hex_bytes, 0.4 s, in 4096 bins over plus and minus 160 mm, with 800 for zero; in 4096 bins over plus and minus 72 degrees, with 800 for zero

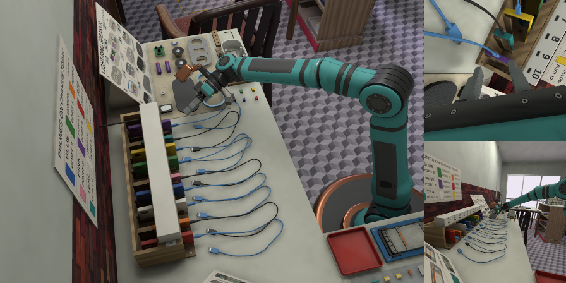R -119 1038 901, -71 42 -56, 2 -78 -62, 45. Camera 1964, -2 81 59, 100 3 0

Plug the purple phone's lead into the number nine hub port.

9838DB710A4B826570E98
